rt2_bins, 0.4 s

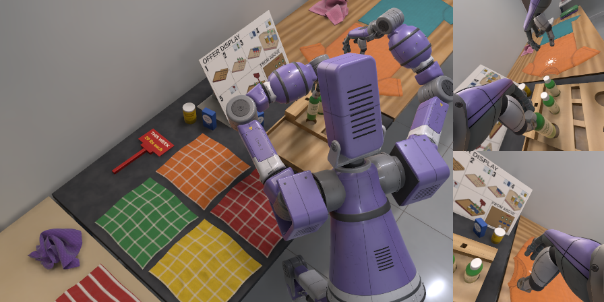R 637 -298 213, 0 0 -100, 96 27 0, 48, tips 15 15 125, 24 78 126, 6 78 125, -10 40 66. L 518 -89 182, 0 0 -100, -93 36 0, 15, tips 15 -30 124, 24 -59 125, 6 -60 126, -10 -43 56. Base. Camera -501 544 1256, 62 -17 -77, -31 -95 -3

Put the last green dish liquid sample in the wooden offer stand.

0 128 128 128 128 128 128 128 128 128 128 128 128 128 128 128 128 128 128 128 129 127 118 128 128 128 254 128 128 128 128 128 128 128 128 128 128 128 128 128 128 128
